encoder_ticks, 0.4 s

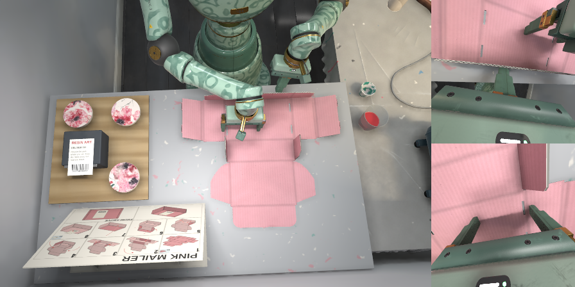R joints 52 8 -58 74 75 -118 99, 505 -59 19, 9 -7 -99, -15 -99 5, 107. L joints 22 16 -34 119 69 -123 77, 412 84 71, 28 -26 -93, -22 -96 20, 0. Torso joints 379. Base. Camera 820 -189 1086, -25 3 -97, 18 98 -1
2640,2134,1383,2890,2906,707,3175,107,2299,2235,1657,3403,2830,645,2925,0,379,0,0,2048

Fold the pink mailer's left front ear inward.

2640,2128,1376,2875,2902,705,3172,108,2255,2336,1685,3467,2959,527,3016,0,379,0,0,2048
